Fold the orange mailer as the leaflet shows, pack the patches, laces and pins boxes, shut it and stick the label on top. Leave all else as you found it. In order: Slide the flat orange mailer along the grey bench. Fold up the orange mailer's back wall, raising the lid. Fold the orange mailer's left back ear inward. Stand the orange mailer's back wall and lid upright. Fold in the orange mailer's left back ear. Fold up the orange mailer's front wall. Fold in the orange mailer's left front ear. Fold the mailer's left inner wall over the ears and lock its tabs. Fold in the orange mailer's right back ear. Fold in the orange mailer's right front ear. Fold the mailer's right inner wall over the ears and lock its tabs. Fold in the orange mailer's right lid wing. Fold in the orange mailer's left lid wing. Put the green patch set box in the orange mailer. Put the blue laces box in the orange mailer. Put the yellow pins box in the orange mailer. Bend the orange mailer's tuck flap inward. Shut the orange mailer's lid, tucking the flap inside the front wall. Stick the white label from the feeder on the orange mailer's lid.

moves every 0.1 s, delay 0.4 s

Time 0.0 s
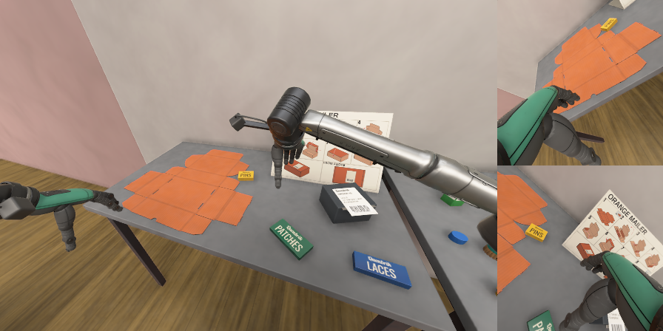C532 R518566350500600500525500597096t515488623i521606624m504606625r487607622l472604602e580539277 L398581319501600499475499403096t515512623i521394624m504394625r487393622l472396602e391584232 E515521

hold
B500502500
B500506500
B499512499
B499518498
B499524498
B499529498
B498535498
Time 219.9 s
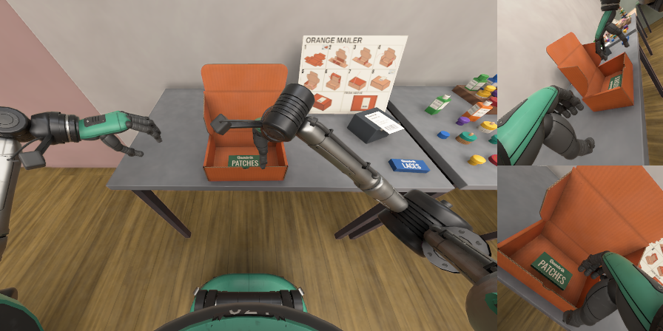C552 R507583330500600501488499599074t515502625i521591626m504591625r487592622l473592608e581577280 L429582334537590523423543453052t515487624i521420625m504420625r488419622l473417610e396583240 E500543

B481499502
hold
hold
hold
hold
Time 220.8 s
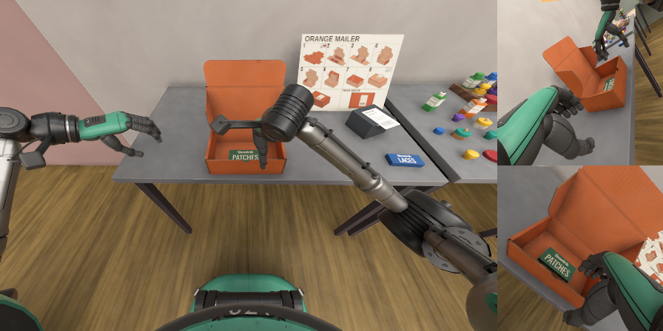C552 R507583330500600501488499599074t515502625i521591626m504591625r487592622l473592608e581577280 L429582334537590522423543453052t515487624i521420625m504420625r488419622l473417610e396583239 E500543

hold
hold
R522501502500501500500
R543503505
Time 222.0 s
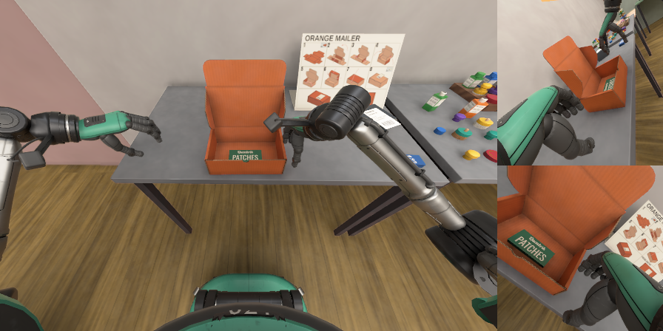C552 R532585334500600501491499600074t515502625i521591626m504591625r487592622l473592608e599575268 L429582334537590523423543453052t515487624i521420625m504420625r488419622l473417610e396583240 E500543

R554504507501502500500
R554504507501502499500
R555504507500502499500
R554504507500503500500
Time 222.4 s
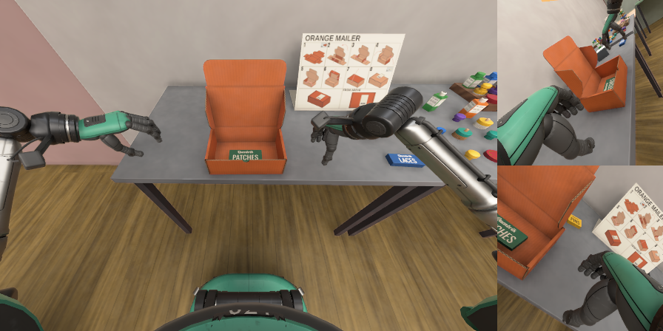C552 R554587337499600500494500600074t515502625i521591626m504591625r487592622l473592608e613568256 L429582334537590523423543453052t515487624i521420625m504420625r488419622l473417610e396583240 E500543

R554504507
R554504507500502500500
R554504507500502499500
R554504507500503499500
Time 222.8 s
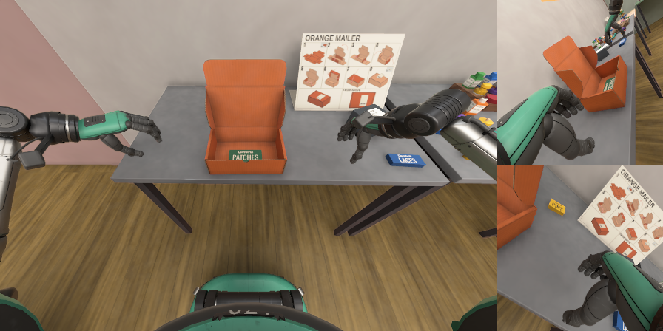C552 R574589340500600501496499600074t515502625i521591626m504591625r487592622l473592608e622558245 L429582334537590523423543453052t515487624i521420625m504420625r488419622l473417610e396583240 E500543

R554505507
R554504507500502500500
R554504508501502500500
R553505507501503500500
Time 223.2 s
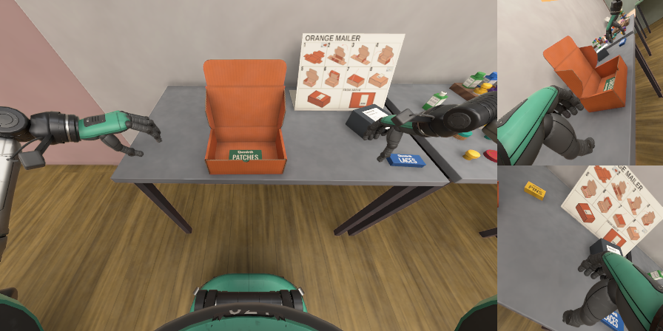C552 R596591343499600501499499600074t515502625i521591626m504591625r487592622l473592608e626550239 L429582334537590523423543453052t515487624i521420625m504420625r488419622l473417610e396583240 E500543

R550507506
R545509506500502499500
R530518504
R515525502
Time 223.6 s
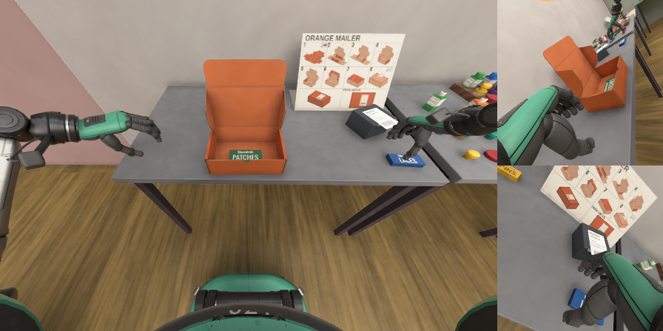C552 R621593347499600501503499600074t515502625i521591626m504591625r487592622l473592608e626549238 L429582334537590523423543453052t515487624i521420625m504420625r488419622l473417610e396583240 E500543

R505519500
R501507500
hold
hold
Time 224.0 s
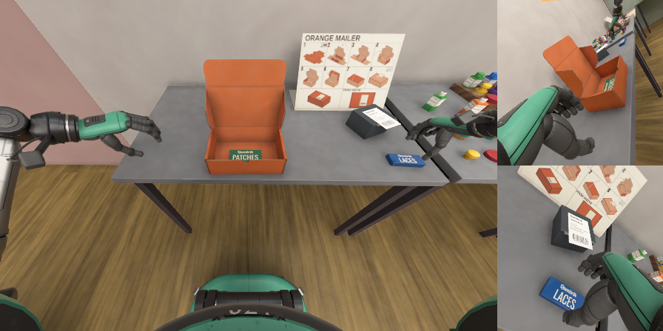C552 R639597350499600501505499600074t515502625i521591626m504591625r487592622l473592608e625553242 L429582334537590523423543453052t515487624i521420625m504420625r488419622l473417610e396583240 E500543

hold
R502510500
R503521500500501500500t500502500i500498500m500497500r500498500l500497501
R502526500t500504500i500496500m500495500r500496500l500494501
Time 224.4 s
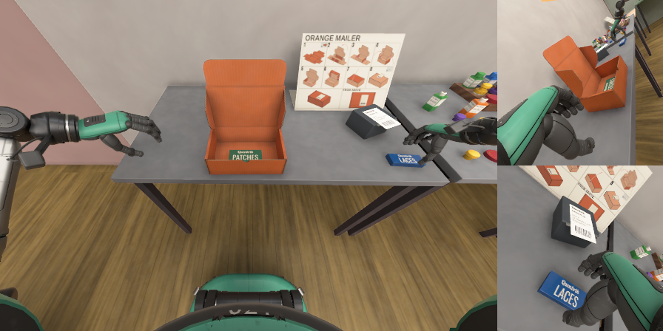C552 R640602350500600501505499600074t515502625i521591626m504591625r487592622l473592608e624555243 L429582334537590523423543453052t515487624i521420625m504420625r488419622l473417610e396583240 E500543

R501521501i500496500m500495500r500496500l500495500
R500513500t500504500i500496500m500495500r500496500l500499499
R500504500500500500500t500504500i500496500m500495500r500496500
Rt500504500i500496500m500495500r500495500l499503498
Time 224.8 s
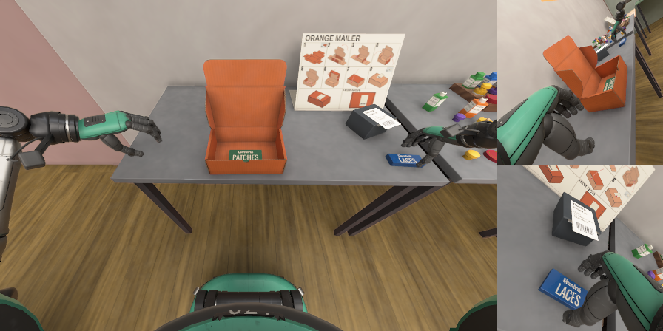C552 R641606350500600501506499600073t515502625i521590626m504590625r487592622l473591609e623557243 L429582334537590523423543453052t515487624i521420625m504420625r488419622l473417610e396583240 E500543

Rt500504500i500496500m500495500r500495500l499503498
Rt500504500i500495500m500495500r500495500l499503498
Rt500504500i500495500m500495500r500495500l499508498
Rt500504500i500495500m500495500r500495500
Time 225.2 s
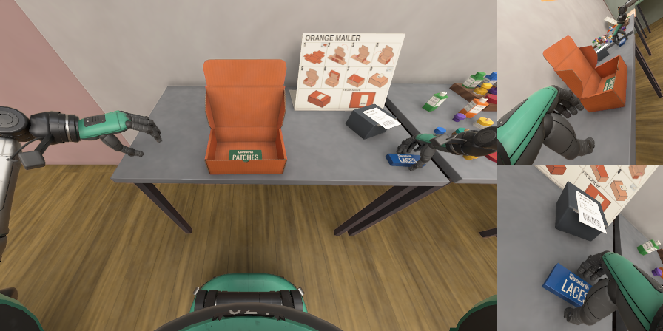C552 R641612350500600501506499600062t515507625i521585626m504583625r488586622l474583611e622559244 L429582334537590523423543453052t515487624i521420625m504420625r488419622l473417610e396583240 E500543

Rt500504500i500495500m500495500r500495500
Rt500504500i500495500m500495500r500495500
Rt500505500i500494500m500495500r500494500
Rt500499500i500494500m500501500r500494500
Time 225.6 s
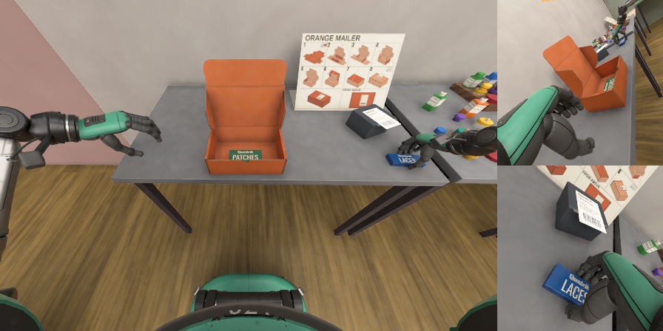C552 R641612350500600501506499600051t515512625i521579626m504577625r488580622l474584611e622559244 L429582334537590523423543453052t515487624i521420625m504420625r488419622l473417610e396583240 E500543

Rt500501500i500499500m500499500r500494500
Rt500507499i500498499m500498499r500499500
Rt500513498i500497499m500497499r500499499
Rt500514498i500495499m500497499r500498499
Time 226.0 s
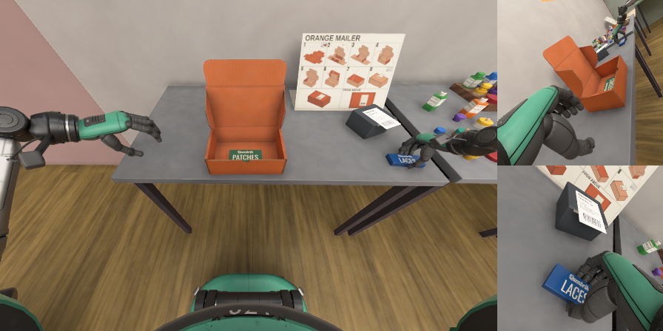C552 R641612350500600501506499600042t515515625i521573626m504572626r488573622l473590609e622559244 L429582334537590523423543453052t515487624i521420625m504420625r488419622l473417610e396583240 E500543

Ri500494499r500498499
Ri500493499m500496499
hold
R500497500r500499500
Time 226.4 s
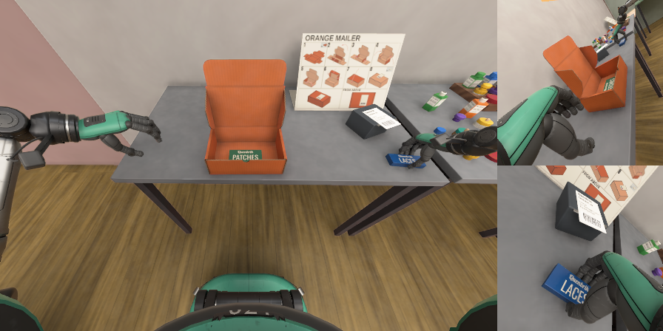C552 R641612350500600501506499600041t516516624i521572625m504572625r487571622l473590609e622559244 L429582334537590523423543453052t515487624i521420625m504420625r488419622l473417610e396583240 E500543

R500487500
R500473500
R498460499
R493456499
R479464497500499500500
R463478495
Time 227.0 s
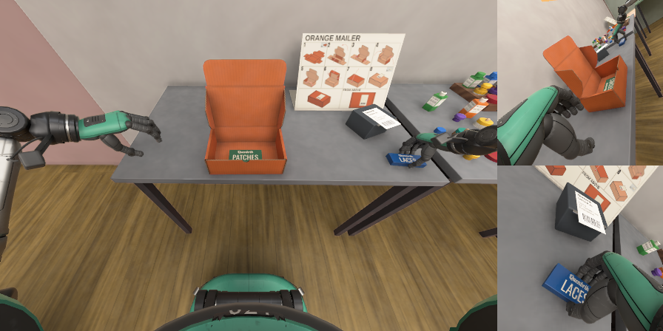C552 R641610350500600501506499600040t516516624i521572626m504571625r487571622l473590609e622559244 L429582334537590523423543453052t515487624i521420625m504420625r488419622l473417610e396583240 E500543

R451490493500498500500
R446494492
R444496491500498501500
R444496492499498501500
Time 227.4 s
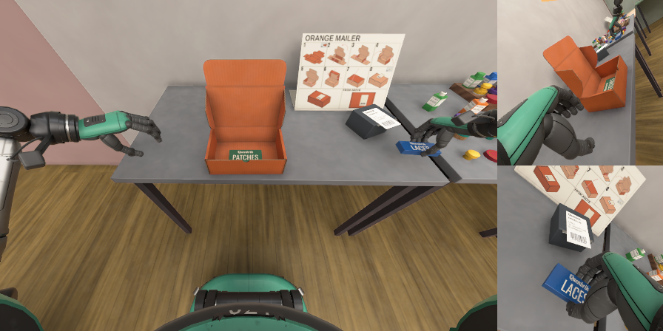C552 R637595350500600502506498600040t515516624i521572626m504571625r487571622l473590609e625552242 L429582334537590523423543453052t515487624i521420625m504420625r488419622l473417610e396583240 E500543

R444496492499498501500
R444496492500498501500
R445496491500498500500
R445496492500498500500
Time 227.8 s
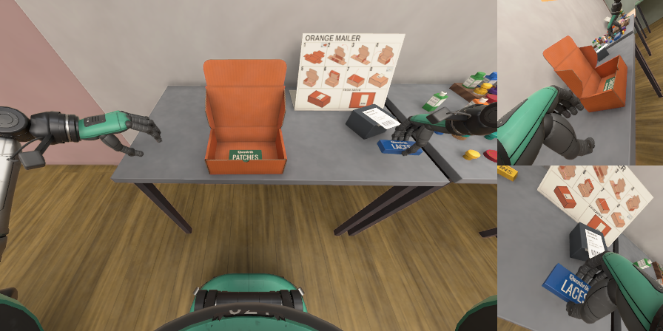C552 R619592347501600502504498600040t516516624i521571626m504571625r487571622l473590609e627548237 L429582334537590523423543453052t515487624i521420625m504420625r488419622l473417610e396583240 E500543

R444496492
R444496492499498501500
R444496492
R444496492500498500500
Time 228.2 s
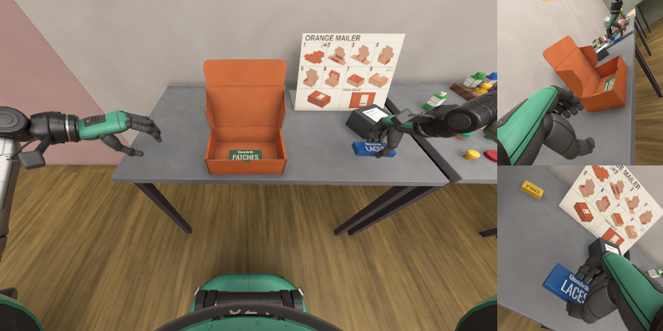C552 R593590342500600501501499600040t515516624i521571626m504571625r487571622l473590609e626551239 L429582334537590523423543453052t515487624i521420625m504420625r488419622l473417610e396583240 E500543

R444496492500498500500
R445496492500498501500
R445496492500498501500
R444496491500498500500
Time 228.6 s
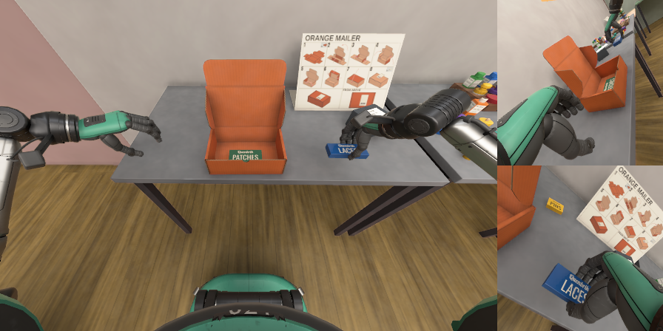C552 R573588339500600501499499600040t515516624i521571626m504571625r487571622l473590609e621560247 L429582334537590523423543453052t515487624i521420625m504420625r488419622l473417610e396583240 E500543

R444496492500498500500
R444496493500498500500
R445496495499498500500t499512498r501498499
R447496500500497500500
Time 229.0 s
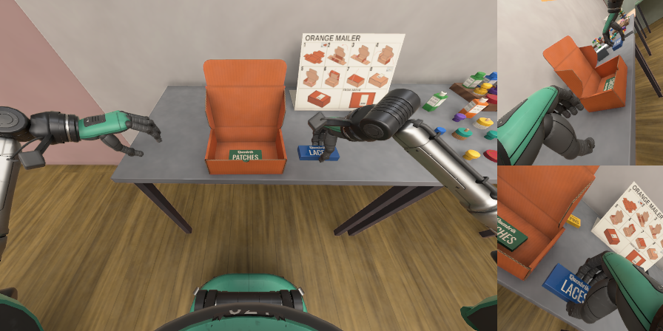C552 R551587336499600501497499600040t515516624i521571626m504571625r487571622l473590609e610570259 L429582334537590523423543453052t515487624i521420625m504420625r488419622l473417610e396583240 E500543

R450497512500496500500e461499529
R456498522500496500500
R473499518500497501500r500499500
R490500508
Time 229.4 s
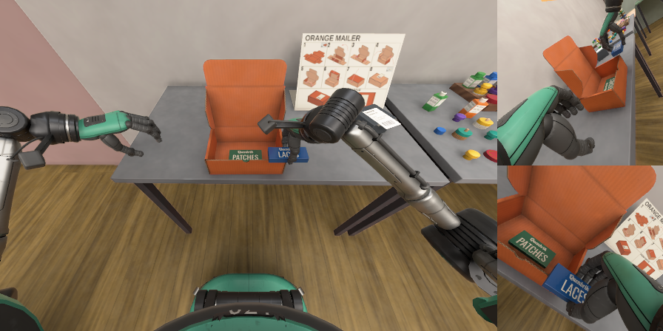C552 R528585333500600501494499600040t515516624i521571626m504571625r487571622l473590609e594576272 L429582334537590523423543453052t515487624i521420625m504420625r488419622l473417610e396583240 E500543

hold
hold
hold
hold
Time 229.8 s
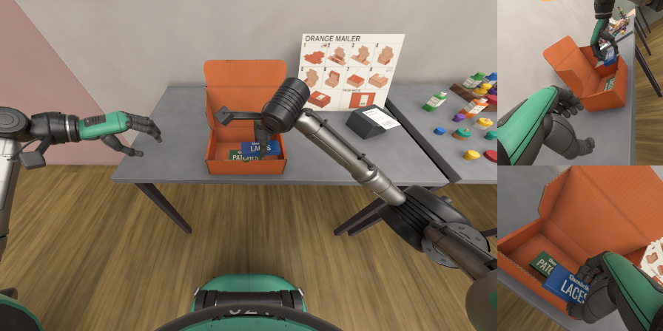C552 R508584338500600500489500599040t515516624i521571626m504571625r488571621l473590609e580575282 L429582334537590523423543453052t515487624i521420625m504420625r488419622l473417610e396583240 E500543

R487504515500504500500
R475510529500507500500
R473517531500506500500
R480524524500504500500
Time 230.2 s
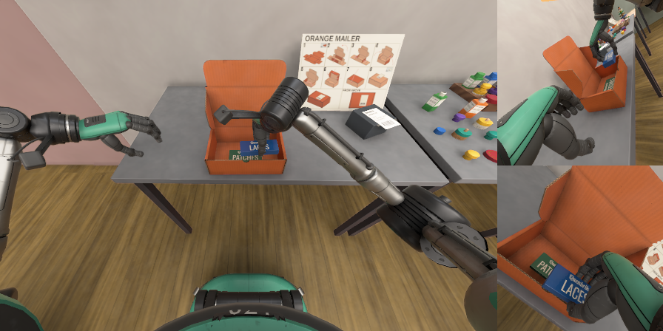C552 R507584339499600501488499599040t515516624i521571626m504571625r488571622l473590609e580575282 L429582334537590523423543453052t515487624i521420625m504420625r488419622l473417610e396583240 E500543

R491531516501503500500
R497536509
R500533505
R500528503
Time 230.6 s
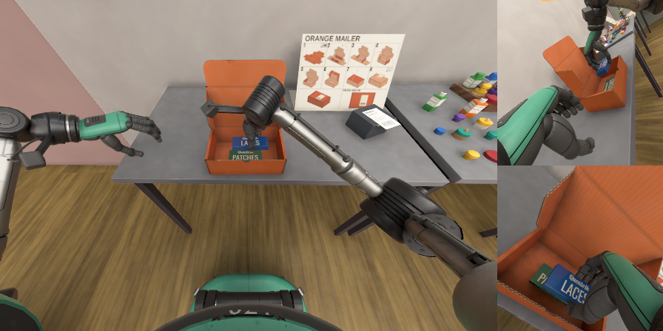C552 R500588347500600500495500600040t515516624i521571626m504571625r488571622l473590609e571575286 L429582334537590523423543453052t515487624i521420625m504420625r488419622l473417610e396583240 E500543

R501520502e503503497
R501514500500500500500t501509499i500495499m500497499r500499500
R501506500t500503500i500498500m500499500
Rt500499500i500501500m500501500r500501500
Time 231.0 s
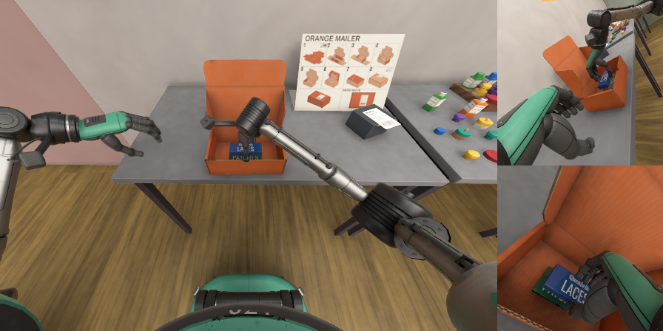C552 R497600352500600501498499600040t515516624i521571626m504571625r488571622l473590609e568578284 L429582334537590523423543453052t515487624i521420625m504420625r488419622l473417610e396583240 E500543

Rt500499500i500502500m500502500r500502500l500501499
Rt500499500i500502500m500502500r500503500l500502499
Rt500498500i500502500m500502500r500503500l500504499
R500500500t500495500i500507500m500507500r500507500l499507498
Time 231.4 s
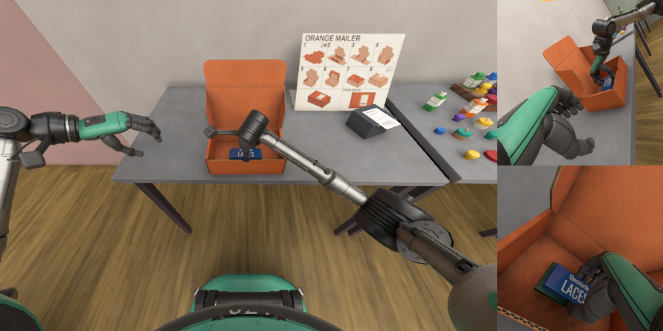C552 R497607352500600501497499600041t515516624i521571626m504571625r488571622l473590609e569579283 L429582334537590523423543453052t515487624i521420625m504420625r488419622l473417610e396583240 E500543

Rt500492500i500511500m500511500r500511500l499508497
Rt500495500
Rt500499500l500502499
Rl500499500
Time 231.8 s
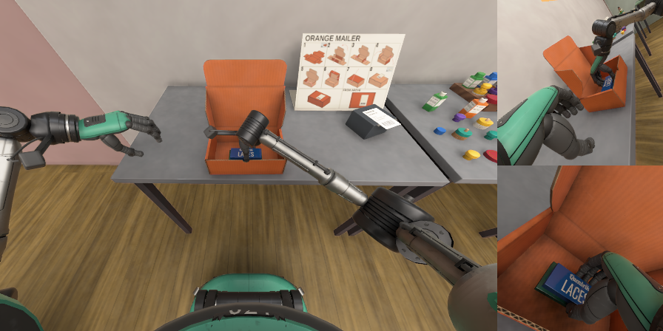C552 R497608352500600501498499600045t515514624i521574626m504574625r488574622l473590609e569579283 L429582334537590523423543453052t515487624i521420625m504420625r488419622l473417610e396583240 E500543

Rl500498501
Rl500497501
Rl500496502
Rl500496502
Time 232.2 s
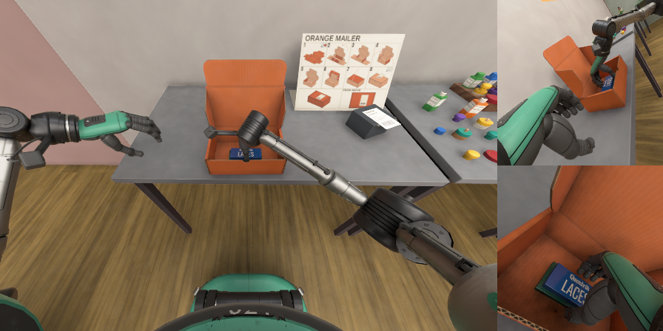C552 R497608353500600501498499600062t515507624i521584626m504584625r488585622l472597606e569579283 L429582334537590523423543453052t515487624i521420625m504420625r488419622l473417610e396583240 E500543

Rl500497501
Rl500496501
hold
Rl500498500
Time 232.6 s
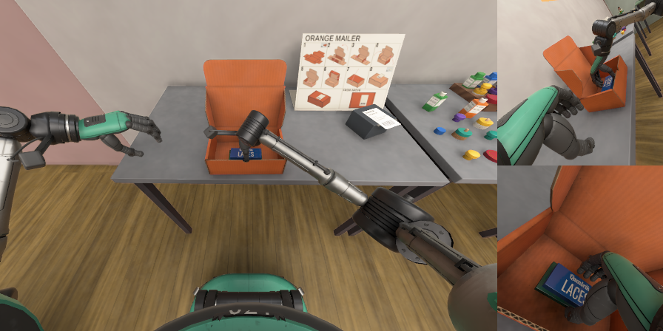C552 R497608353500600501498499600061t515508624i521585626m504585625r488585622l472593608e569579283 L429582334537590523423543453052t515487624i521420625m504420625r488419622l473417610e396583240 E500543

Rl500499500
hold
R500498499
R500487499 L501500501
R500474498
R501461494 L501500501
R504455487
R512458478500497500500
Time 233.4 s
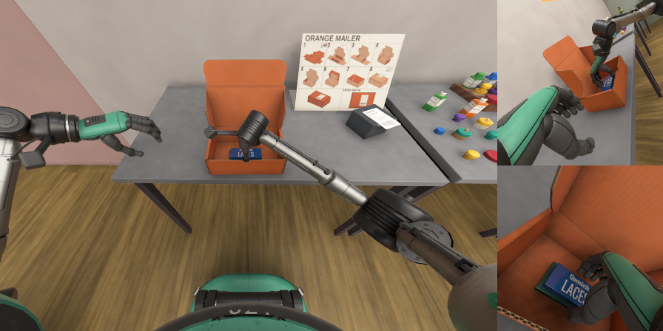C552 R497608352500600501497499600061t515508624i521585626m504585625r488585622l472588609e569579283 L429582334537590523423543453052t515487624i521420625m504420625r488419622l473417610e396583240 E500543

R520467472500494500500t500497500i500503500m500503500r500504500l500503500
R524470471499493500500t500492500i500509500m500509500r500509500l500507498e526495496
R522467475499493499500t500491500i500509500m500509500r500509500l500507498
R516459485499493499500
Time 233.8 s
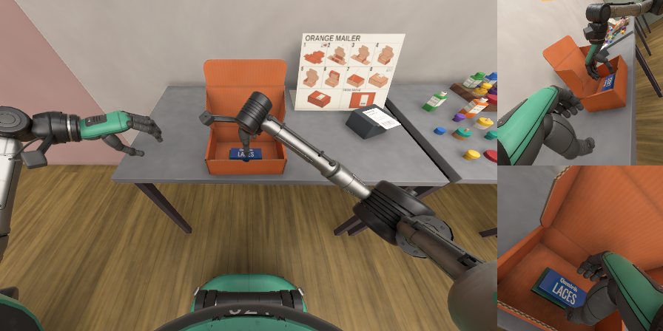C552 R498594350499600501498499600061t515508624i521585626m504585625r488585622l472588609e569576285 L429582335537590523423543453052t515487624i521420625m504420625r488419622l473417610e396583240 E500543

R510452494499493500500
R507446500499493500500e501470519
R506445502500494500500e508457522
R508447503500494500500e516449519
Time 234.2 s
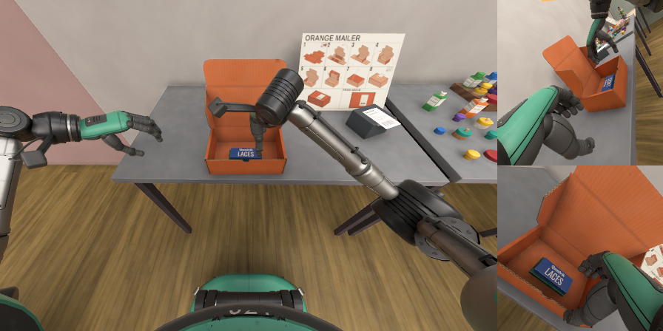C552 R505582340499600501490499600073t515503625i521591626m504591625r488592622l472593608e578574284 L429582335537590523423543453052t515487624i521420625m504420625r488419622l473417610e396583240 E500543

R512453504500494500500e521450512
R521463507500494500500e528457501
R531475511500494500500e534469491
R541488515500494501500e534485484
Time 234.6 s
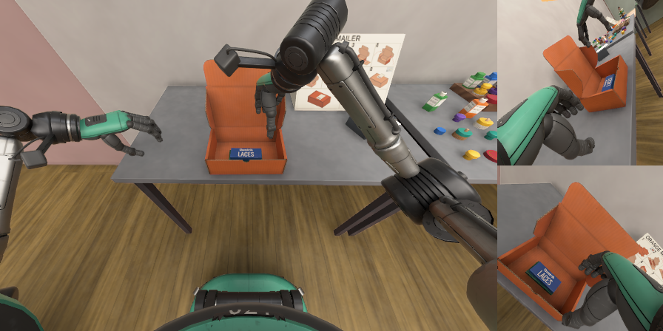C552 R510559338500600501479499598080t515499624i521594626m504594625r488595622l472595607e580562291 L429582335537590523423543453052t515487624i521420625m504420625r488419622l473417610e396583240 E500543

R547498518500494501500e532498480
R551503520500494500500
R549504519500495500500
R532502511500497500500
